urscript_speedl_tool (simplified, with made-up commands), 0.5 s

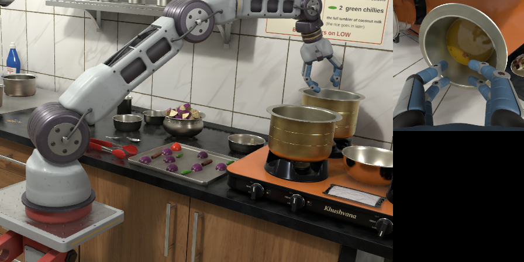R 415 236 1493, 41 89 19, -91 39 11, 38, tips 18 -27 147, 18 27 146, -18 27 146, -18 -27 146. Camera 509, 2 27 96, 100 -6 0

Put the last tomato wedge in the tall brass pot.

speedl(in_tool([-0.023, 0.199, -0.110, -0.18, 0.30, 0.28]), a=5)
rq_move(193)
set_thumb([0.000, 0.008, 0.000])
set_index([0.000, -0.008, 0.000])
set_middle([0.000, -0.009, -0.001])
set_ring([0.000, 0.007, 0.001])
